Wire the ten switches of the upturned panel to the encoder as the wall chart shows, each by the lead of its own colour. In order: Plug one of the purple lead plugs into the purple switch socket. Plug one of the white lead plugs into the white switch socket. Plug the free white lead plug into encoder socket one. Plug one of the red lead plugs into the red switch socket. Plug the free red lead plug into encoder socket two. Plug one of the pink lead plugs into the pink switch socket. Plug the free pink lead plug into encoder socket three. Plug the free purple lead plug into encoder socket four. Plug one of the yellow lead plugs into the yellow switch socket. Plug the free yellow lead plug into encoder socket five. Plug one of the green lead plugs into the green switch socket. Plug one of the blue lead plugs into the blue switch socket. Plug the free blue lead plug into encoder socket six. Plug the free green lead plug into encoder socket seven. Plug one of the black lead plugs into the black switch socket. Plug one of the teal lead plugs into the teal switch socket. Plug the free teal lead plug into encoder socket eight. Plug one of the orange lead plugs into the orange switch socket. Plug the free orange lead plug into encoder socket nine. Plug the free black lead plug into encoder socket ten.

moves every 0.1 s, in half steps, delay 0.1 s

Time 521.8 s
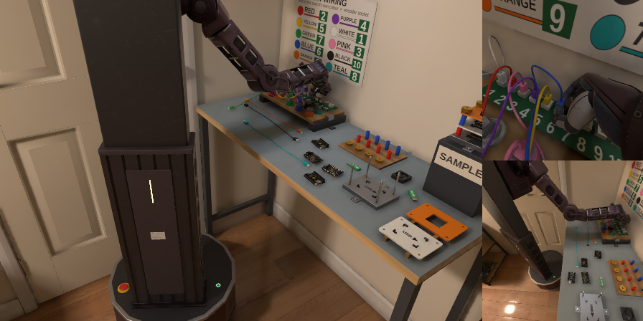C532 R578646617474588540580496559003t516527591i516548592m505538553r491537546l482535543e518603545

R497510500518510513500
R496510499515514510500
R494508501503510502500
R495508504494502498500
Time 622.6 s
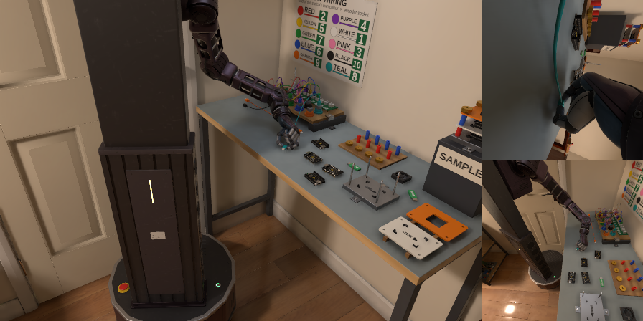C532 R539660529463565434587500450002t515528590i515549592m506537554r492533550l482533544e475602582

R533434509517502473500t501507497i502491495e507466535
R551428511521500463500l500501499e514464532
R563428515523496460500r499501499e516470526
R569430517524490456500e515476520
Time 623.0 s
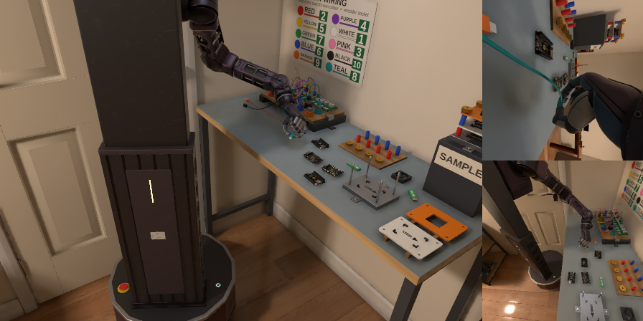C532 R546649531474577442585491449003t515528590i517548592m506538553r492534548l482535543e476596589

R568440519525486454500e509488511
R565450519525482454500t501509496i501491494r500501500
R561458518524478456500t501510495i501489493
R555464519523472457500t501512494i502487491
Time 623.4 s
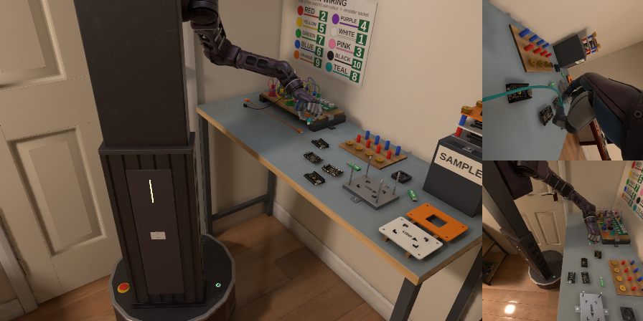C532 R561637535504590457584473453003t515527590i516548592m506538553r491535547l482535542e478593591

R551472521522468459500t502514493i502486490
R545478522521464463500t502516492i500485489
R543480523520462465500t503517490i503483487e482564418
R540484526519460467500t502518490i504483488e488556416
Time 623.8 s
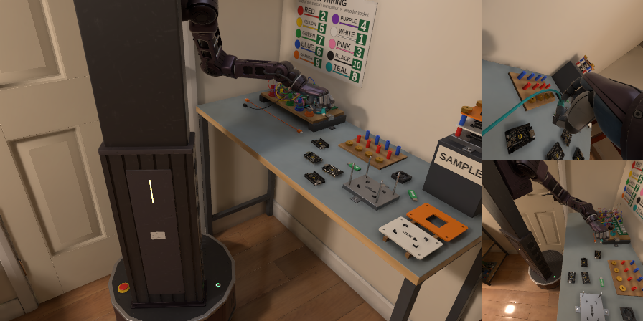C532 R573630540537589475583456465003t515527590i515548592m506538553r491536547l482535542e474603581

R540488531519456469500e496552412
R537490534517452476500
R538492537517450480500
R534498541514448488500
